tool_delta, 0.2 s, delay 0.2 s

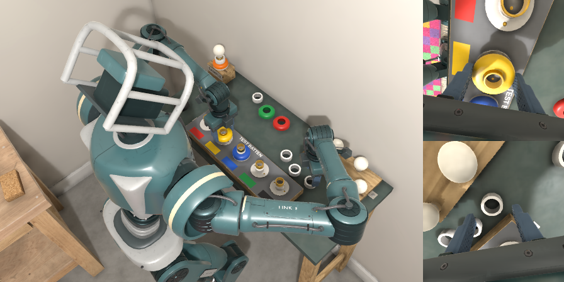R 203 1128 655, 0 100 0, 9 0 -100, 57. L -81 1129 846, 0 100 0, 77 0 64, 61. Base. Camera 1195, -9 81 58, 99 11 0

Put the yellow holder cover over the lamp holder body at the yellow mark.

L500500509500500500494 B500500500
